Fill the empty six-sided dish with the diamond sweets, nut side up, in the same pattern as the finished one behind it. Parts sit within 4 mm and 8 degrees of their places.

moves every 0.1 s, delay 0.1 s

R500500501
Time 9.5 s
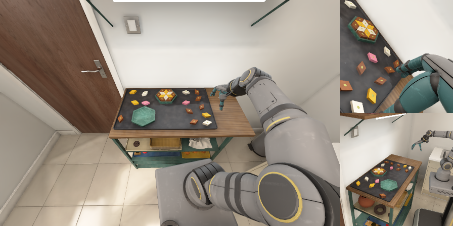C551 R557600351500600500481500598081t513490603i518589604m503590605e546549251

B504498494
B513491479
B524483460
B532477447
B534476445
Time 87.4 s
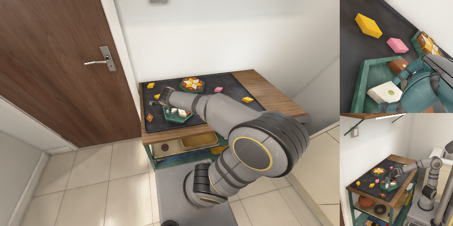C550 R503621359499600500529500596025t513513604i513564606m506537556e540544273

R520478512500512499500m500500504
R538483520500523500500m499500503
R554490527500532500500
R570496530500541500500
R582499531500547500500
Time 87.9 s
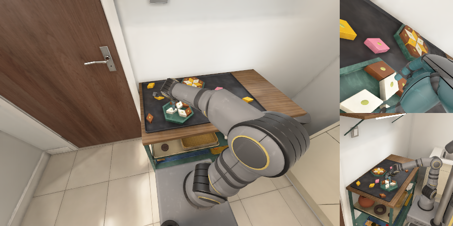C550 R511614363500600500546500589037t513505604i513573606m505537562e539544274

R591499527500550499500e451506526
R597499522500552499500e449511535
R600499514501552499500e455516542
R603499507501552499500
R604500499501552499500
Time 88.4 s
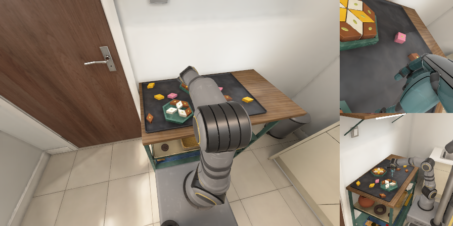C550 R545614373499600499590501544038t513505604i513573606m505537562e522546283

R605500492500551499500
R600500486500548499500
R593501481500544500500
R578501479500538500500
R564501479500531500500
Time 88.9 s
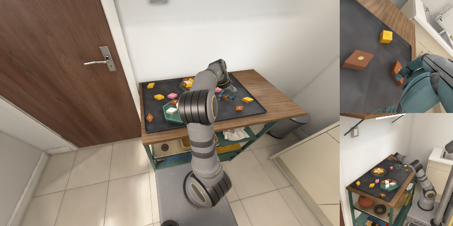C550 R583614370500600500598500480038t513505604i513573606m505537562e519556305

R544503484500522499500
R529505489500514499500
R515505494
hold
R502501499500501500500
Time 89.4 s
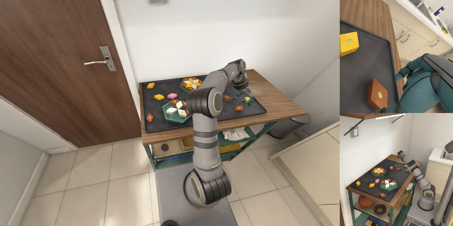C550 R600615364500600500588500452038t513505604i513573606m505537562e526562314

hold
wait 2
R500506500t500506500i500496500
R501513500
R501519500t500506500i500496500
R500520500t500505500i500496500
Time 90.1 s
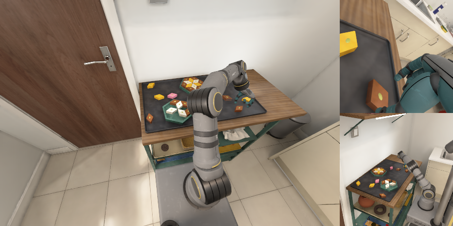C550 R601617364500600500587500451033t513508604i513571606m505537562e527563314

R500517500t500504500i500496500
R500513500i500495500
R500508500t500504500i500495500
Ri500495500
R500502500t500504500i500495500
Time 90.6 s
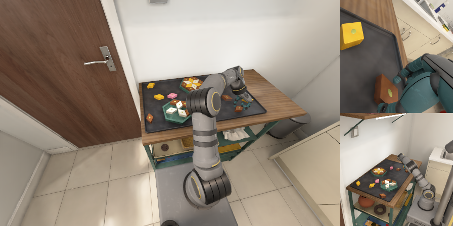C550 R601623364500600500587500451025t513514604i513565606m505537562e526564315

Rt500504500i500494500
Ri500494500
R500499500t500499500i500499499
R500494500t500503500i500495499
R499487500t500505499i500495498m501500497
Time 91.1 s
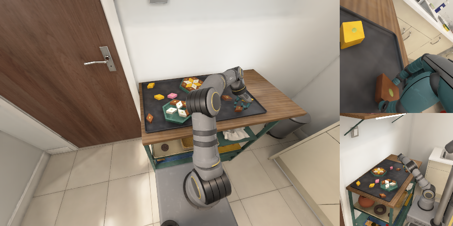C550 R601624364500600500587500451020t513516604i513560605m505537562e526564316

R495476503500499500500i500495499
R487468507500497500500t500506499i500495499
R468471515500493500500m500500497
R448479523500489500500
R428489528500485500500m500500497
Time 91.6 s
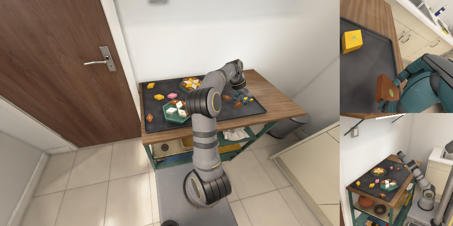C550 R596615366500600500589500454018t513517604i512559605m506537558e525562313

R415495529500483500500
R407498525500482500500
R403499521500481500500
R402500514500481500500
R402500507500481501500
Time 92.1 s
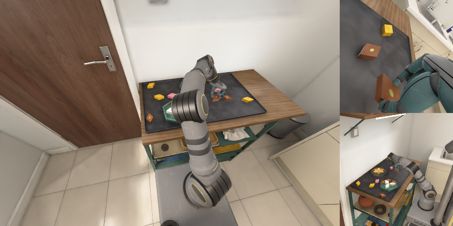C550 R564613376501600500597499475018t513517604i512559605m506537556e514559307

R403500500500481501500
R404500494500481501500
R406500487499481500500
R408500482499481500500
R415500477500482500500
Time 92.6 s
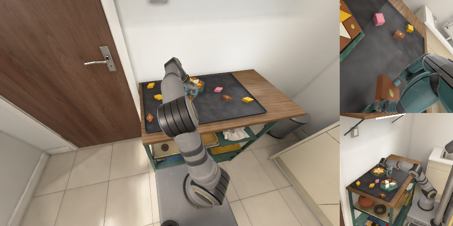C550 R527613376500600500600500500018t513517604i512559605m506537556e505557296

R423500475500483501500
R437500476500486501500
R450501479499488501500
R467504485499492500500
R480507490
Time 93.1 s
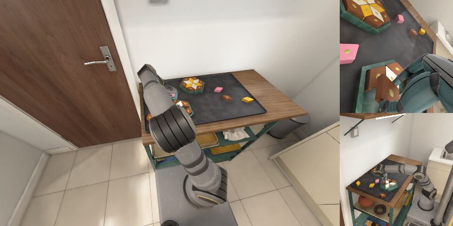C550 R501613367500600500598500520018t513517604i512559605m506537556e502555287

R491507495500498500500
hold
hold
hold
hold
R501501501500499501500
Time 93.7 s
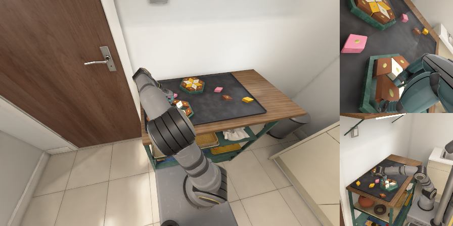C550 R497615365500600500597500523018t513517604i512559605m506537556e501555285

R501503501
R501506501
R501508501501499500500e496502498
R502508500
R502507499
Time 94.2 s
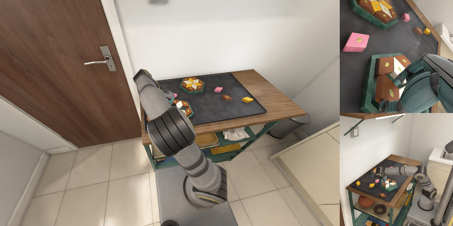C550 R497617366500600501597500524018t513517604i512559605m506537556e501555285

R503508498
R502509499
R501509500
R501507500
R500504500
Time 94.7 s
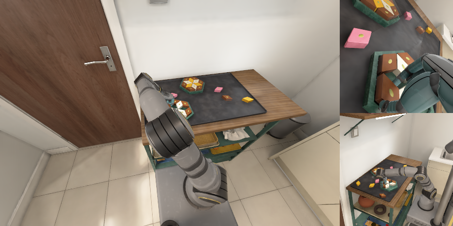C550 R497620365500600501597500524018t513517604i512559605m506537556e500555284

hold
R499500501
hold
R500500501
Rt499505499i501495499
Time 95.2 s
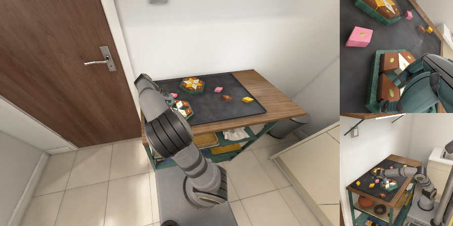C550 R497621365500600501597500524018t513517604i512559605m506537556e500555284

hold
hold
Rt500503500i501497500
Rt501500500i499500500
Rt501499500i500501500
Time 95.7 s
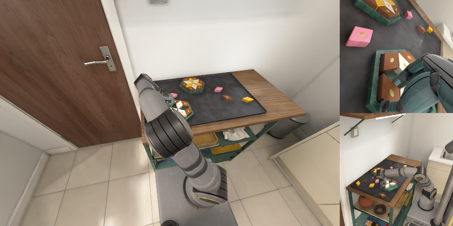C550 R497621365500600501597500524018t512517604i513559605m506537556e500555284

Rt500498500i500502500
Rt500497500i500502500
R501499500t500497500i500503500
R501493500t500492500i500509500m500500502
R500487502500499500500t500491500i500511500m500500504
R497481508500494500500t500492500m500500505
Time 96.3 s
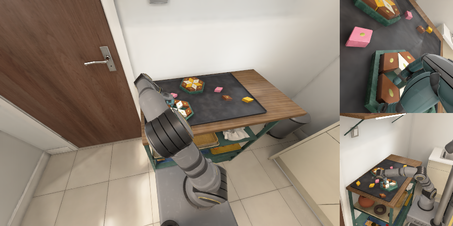C550 R497620365500600501597500524027t512512604i512566605m506537557e500555284

R492479516499487500500m500500504
R485483528499476500500
R479489539499467500500m500500502
R475495547500461500500
R474498549500459500500
